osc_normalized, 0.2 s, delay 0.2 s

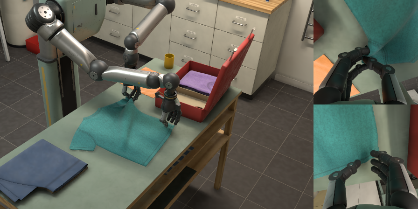R 689 -55 51, 0 5 -100, 13 99 5, 23, tips 0 -21 145, 23 20 146, 0 20 146, -23 20 146. L 419 -2 46, 4 -3 -100, -53 -85 0, 0, tips 0 1 141, 23 2 142, 0 -14 148, -23 4 141. Base. Camera 1445 -1323 1190, -45 68 -58, 82 57 5

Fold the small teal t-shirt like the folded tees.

[-0.022, 0.024, 0.001, -0.029, -0.005, 0.119, 0.48, 0.000, -0.016, 0.000, 0.000, 0.012, 0.000, 0.000, 0.007, 0.000, 0.000, 0.012, 0.000, -0.005, 0.028, -0.045, 0.010, 0.025, -0.001, 1.00, 0.000, 0.000, 0.000, 0.000, 0.000, 0.000, 0.000, 0.000, 0.000, 0.000, 0.000, 0.000, 0.000, 0.000, 0.000]
